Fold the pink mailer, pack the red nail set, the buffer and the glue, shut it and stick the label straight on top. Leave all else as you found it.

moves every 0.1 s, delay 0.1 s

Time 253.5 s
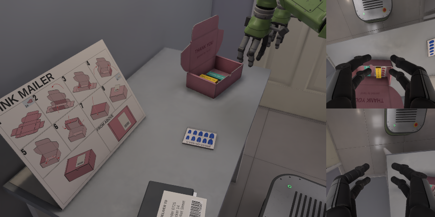C537 R625621536500600500448500414050t519467647i518533647m482533647r482466647e676574479 L577606466494600505435500424043t519529647i518471646m482470646r482529646e623557400

hold
hold
hold
hold
L502500499
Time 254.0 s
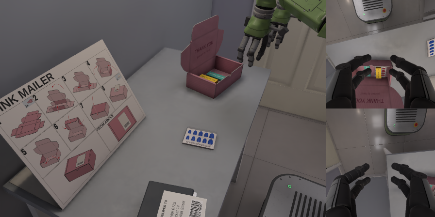C537 R625621536500600500448500414050t519467647i518533647m482533647r482466647e676574479 L577606466495600504435500424043t519529647i518471646m482470646r482529646e623557400

hold
hold
L500500499
hold
B504502495
B514509480
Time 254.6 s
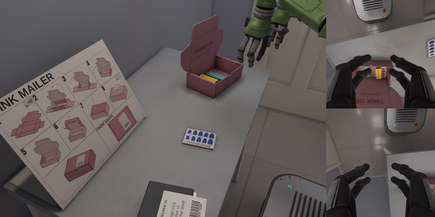C537 R626621536500600500448500415050t519467647i518533647m482533647r482466647e676574479 L577606467495600504434500425043t519529647i518471646m482470646r482529646e622557400

B527516464
B534520455
B531519460
B519512475
hold
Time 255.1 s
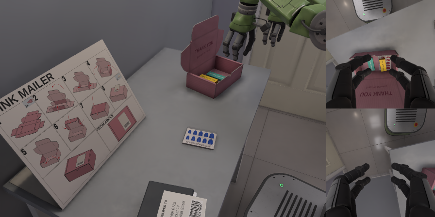C537 R622622542501600500437500422050t519467647i518533647m482533647r482466647e667574479 L565607480496600505425500434043t519529647i518471646m482470646r482529646e604557408

hold
hold
hold
hold
hold
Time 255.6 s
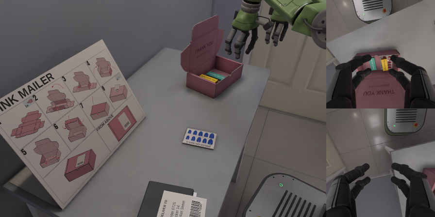C537 R627621542499600500437499422050t519467647i518533647m482533647r482466647e668574479 L570606479495600505425499434043t519529647i518471646m482470646r482529646e604557408

hold
hold
hold
hold
R502501499 L502501499
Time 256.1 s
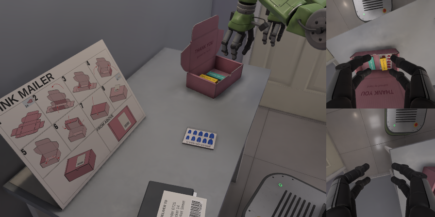C537 R625621542500600500437500422050t519467647i518533647m482533647r482466647e667574479 L568606480495600505425500434043t519529647i518471646m482470646r482529646e604557408

R499509500e499509502 L499509500e499509501
R498517500e499517501 L498518500e499517501
R499523499e500522500 L499524499e500522500
R500524499e500522500 L500524499e500523499
R501523499e500523500 L501523498e500523500
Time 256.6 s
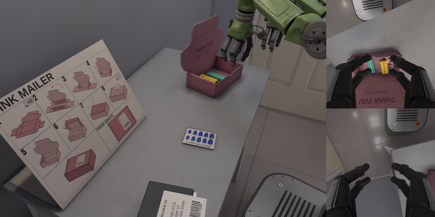C537 R625631542500600500437500422050t519467647i518533647m482533647r482466647e667583479 L567616480495600505425500434043t519529647i518471646m482470646r482529646e604566408

R502518499e500521500 L502518498e500521500
R501510499e499515501 L501510499e499515501
hold
hold
hold
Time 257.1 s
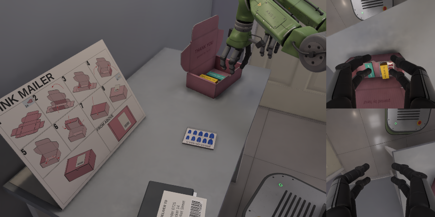C537 R625636542500600500437500422050t519467647i518533647m482533647r482466647e667589479 L568621480495600505425500434043t519529647i518471646m482470646r482529646e604572408

hold
R501500499
R499499499499502500500t500498500i500502500m500502500r500499500 L498501498500499501500t500496500i500504500m500504500r500496500
R496498500497505500500 L492502496501498502500
R492497501495509501500 L482504494502497504500m500504500
R489496502493513501500 L473506491502495506500t500496499i500505499m500505499r500495499
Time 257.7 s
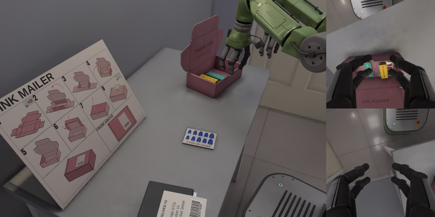C537 R624636542500600497433497426053t519466647i518534647m482534647r482466647e665587482 L565622479493600506426499432036t519526647i518474646m482473646r482526646e604573407

R487495502491515501500 L468507490503494507500t500499500i500501500m500501500r500499500
R487494502491516501500 L466508489503493507500t500496499i500505499m500505499r500496499e498513496
R487494502491516501500 L471507490502494507500t500501501i500499501m500499501r500501501
R487495501491516501500 L479504493502496506500
R487495501491516501500 L488502496501498504500r500502501
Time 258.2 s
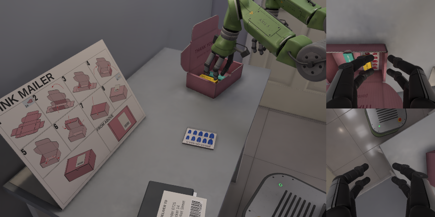C537 R616633543495598481415485449053t519465647i518535647m482535647r482466647e660580491 L548626475481598509434494425031t519524646i518477646m482477646r482523646e603578406

R487495502491516501500 L496501497t500501500
R487494503491516501500
R488495502491516501500
R487495501491516501500
R487495501491516501500
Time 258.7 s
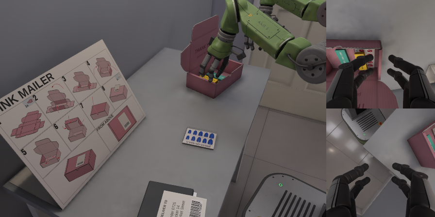C537 R609631544485593467404478481053t519465647i518535647m482535647r482466647e657574499 L546626474479597509436493424034t519525647i518476647m482475647r482525646e603579406

R487495502491516501500
R487495502491516502500
R487495501491516502500
R488495501491516501500
R488495501491516501500
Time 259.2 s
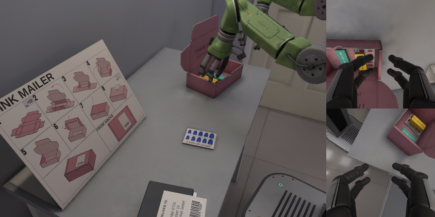C537 R601628546471586458404475514053t519465647i518535647m482535647r482466647e655571504 L546626474479597509435493424034t519525647i518476647m482475647r482525646e603579406

R487495501491516501500
R487495501491516501500
R487494501491516501500
R488495500491516501500
R488495500491516501500
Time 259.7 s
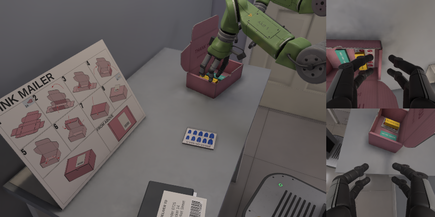C537 R593625547457578454414480547053t519465647i518535647m482535647r482466647e655569507 L546626474479597509435493424034t519525647i518476647m482475647r482525646e603579406

R487495501491516501500
R487495501491516501500
R488495500491517501500
R488495500491517501500
R487495500491516502500
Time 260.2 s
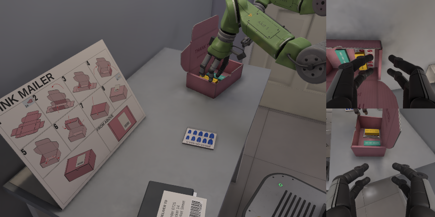C537 R586623548442569457433489574053t519465647i518535647m482535647r482466647e656570506 L546626474479597509435493424034t519525647i518476647m482475647r482525646e603579406

R487495500492516502500e503506494
R489495500493514501500e502506494
R492496500494511501500e502503495
R495497500496507501500e501501498
Re500501499
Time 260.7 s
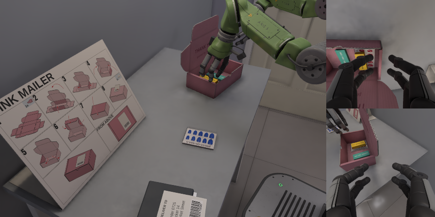C537 R579621549430562464454499589053t519465647i518535647m482535647r482466647e657571503 L546626474479597509436493424034t519525647i518476647m482475647r482525646e603579406

hold
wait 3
L500500499
L499500499
hold
hold
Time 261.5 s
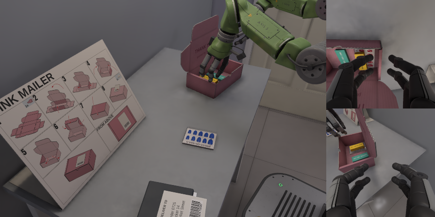C537 R579621549430561464455500589053t519465647i518535647m482535647r482466647e657572502 L546626474479597509436493424034t519525647i518476647m482475647r482525646e603579406

R500499499
hold
R498499501 L500502500
R494499504 L499508500
R489500509 L498515501
R483499514500501500500 L497521502
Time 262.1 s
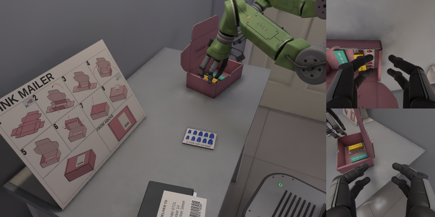C537 R576621551430561464454500589053t519465647i518535647m482535647r482466647e655571506 L545630474479597509435493424034t519525647i518476647m482475647r482525646e602580406

R482499515 L497521503501500500500
R486499511 L497517501
R492499506 L499510500
L501504499
hold
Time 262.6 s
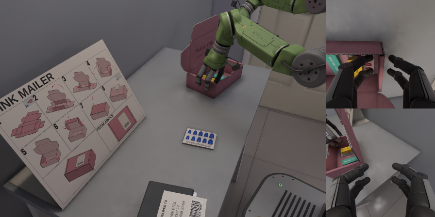C537 R570621557430561464455500589053t519465647i518535647m482535647r482466647e651569512 L544638476479597509435493424034t519525647i518476647m482475647r482525646e602582407

hold
hold
R498498500 Lt500495500i500505500m500505500r500495500
R496496500
R495494499 L500500499t500495500i500505500m500505500
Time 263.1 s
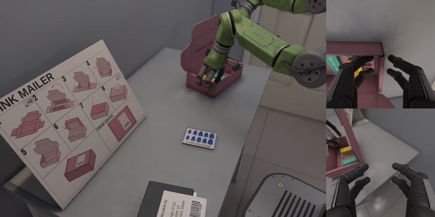C537 R569620557429561465455500589053t519465647i518535647m482535647r482466647e650569512 L544638476479597510435493424027t519522647i518479647m482478647r482522646e602582407

R493492498 L500500499t500495500i500505500m500505500r500495500
R492492498 Lt500495500i500505500m500505500r500495500
R492493497 L500500499t500495500i500505500m500505500r500495500
R493495495 Lt500495500i500505500m500505500r500495500
R493497493 Lt500495500i500505500m500505500r500495500
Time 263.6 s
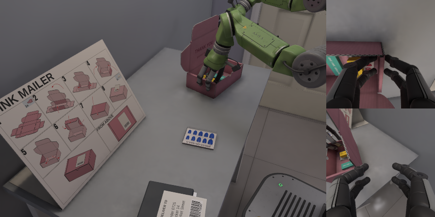C537 R565617556429561465455500589053t519465647i518535647m482535647r482466647e648567512 L544638476479597510435493424013t519514647i518485647m482485647r482515647e602583407

R493499491 L501500499t500495500i500505500m500505500r500495500
R493499490 L501501499t500495500i500506500m500505500r500495500
R497499490 L501503499t500500499i500501500m500501500r500498500
R502499488 L501505499t500490495i500514493m500514494r500487494
R508500486 L501506499t500481490i500527485m500526486r500474486
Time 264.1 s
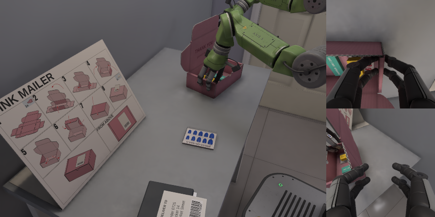C537 R563617551429561465455500589053t519466647i518535647m482535647r482466647e648568509 L544639476479597510436493424006t519511646i518489647m482489647r482511647e602583407

R514500483 L501505499t500474485i500535477m500534477r500465477
R517500481 Lt500475486i500533479m500533479r500466478
R516500481500499500500t500499500
R512501480500497500500 Lr500467479
R507502478500496500500t500498500 Li500532480
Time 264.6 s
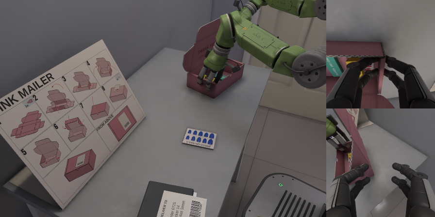C537 R570617541430562464454500589053t519466647i518535647m482535647r482466647e655571499 L544639476479597510435493424003t518510646i518491645m482491645r482510645e602583407

R500503478500494500500 L500504498
R494504478500493500500
R487505479500492500500t500496500
R483506481500492500500 L501504499
R480505484500492500500t500494501
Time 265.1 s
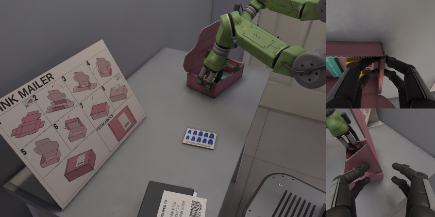C537 R566619531435561455443500582052t519466646i518535647m482535647r482466647e653572498 L544639476479597510435493424003t518510646i518491645m482491645r482510646e602583407

R479504487500492500500
R482503490500494500500
R488502493500497500500
R494501496
R498499499501500500500
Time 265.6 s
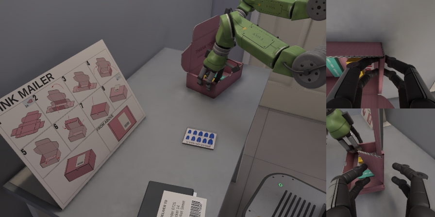C537 R559621526440561449435500576056t518463647i518535647m482535647r482466647e646571501 L544639476479597510436493424003t519510646i518491645m482491645r482510646e602583407

Rt500501500
R500499499500500500500
hold
Rt500499500i500491500m500492500r500510500
Rt500501500i500494502m500494502r500506502
Rt500515500i500494502m500494502r500506502
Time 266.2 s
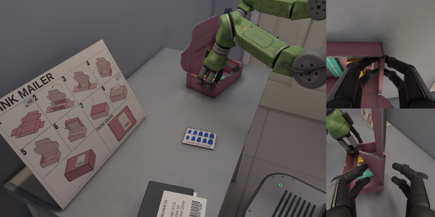C537 R559621526440561449435500576052t518463647i518531647m482532647r482470647e646571501 L544639476479597510436493424003t519510646i518491645m482491645r482510646e602583407

Rt500515501i500493502m500494502r500507502
Ri500491500m500491500r500509500
Ri500490499m500490499r500510499
Ri500489499m500490499r500511499
Ri500490499m500490499r500510499
